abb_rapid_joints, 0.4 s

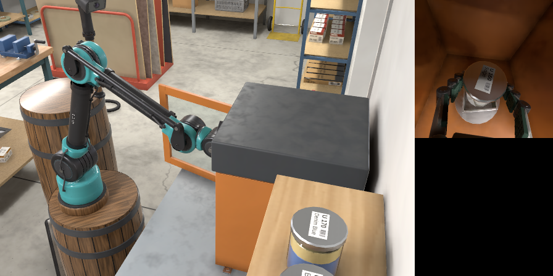R joints -38 18 115 0 38 0, 843 447 1035, 63 48 -61, 61 -79 0, 75. Camera 1554 -138 1860, -75 37 -55, 45 89 -1
MoveAbsJ [-37.6,18.3,115.5,-0.3,37.8,0.2], vmax, fine, tool0;
g_MoveTo 75.4;

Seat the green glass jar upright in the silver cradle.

MoveAbsJ [-37.6,20.1,119.7,-0.2,37.9,0.2], vmax, fine, tool0;
g_MoveTo 65.9;
